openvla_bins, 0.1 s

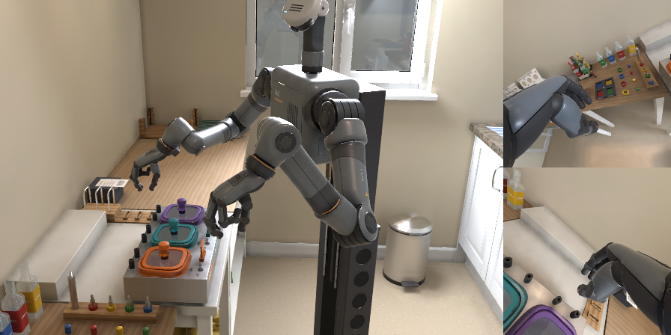R -351 62 1760, -8 93 36, -100 -5 -9, 20, tips 17 28 124, 25 65 125, 6 65 124, -13 40 67. L -46 128 1128, -1 93 37, 93 -13 34, 36, tips 17 -20 124, 26 -73 124, 6 -73 124, -13 -40 67. Base. Camera 1767, 1 -93 -36

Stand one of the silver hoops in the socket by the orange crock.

128 128 128 128 128 128 55 128 128 128 128 128 128 128 128 128 128 128 128 128 128 128 128 128 128 97 128 128 128 128 128 128 128 128 128 128 128 128 128 128 128
